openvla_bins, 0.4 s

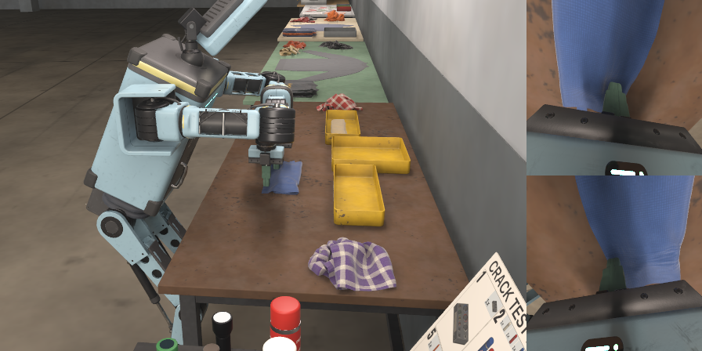R 11 22 1810, 1 93 37, 99 4 -13, 0. L 48 -36 1950, 2 93 37, -99 -3 14, 0. Base. Camera 701, -1 -93 -37

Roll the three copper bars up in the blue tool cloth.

128 121 125 128 128 128 58 127 120 125 128 128 128 58 128 128 128
